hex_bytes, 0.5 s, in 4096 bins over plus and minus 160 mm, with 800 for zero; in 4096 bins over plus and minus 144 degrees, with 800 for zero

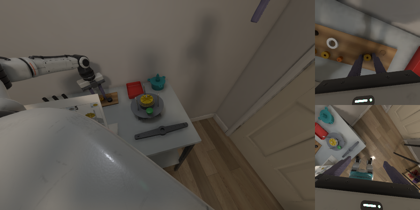R 237 29 206, 0 100 0, 82 0 -57, 128. L -381 502 509, 0 100 0, 72 0 69, 37. Base. Head 35 48. Camera 1364, 0 74 67, 100 0 0

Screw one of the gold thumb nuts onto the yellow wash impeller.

8008008008008008000007F87FA7D0800800800E38800800800800800
